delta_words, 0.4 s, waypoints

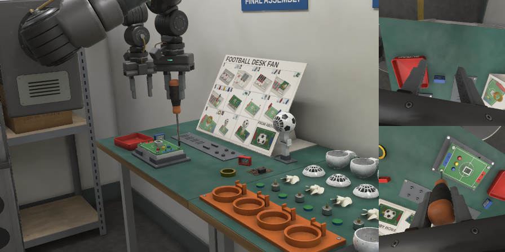R -57 267 1382, -1 100 0, -94 -1 34, 29. L -191 317 1697, 0 100 0, 93 0 37, 48. Base. Camera 469, -2 25 97, 100 6 0

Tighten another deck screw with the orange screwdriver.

R left 1 up 1 away 1 ccw 55 close 8 L left 1 B500500500
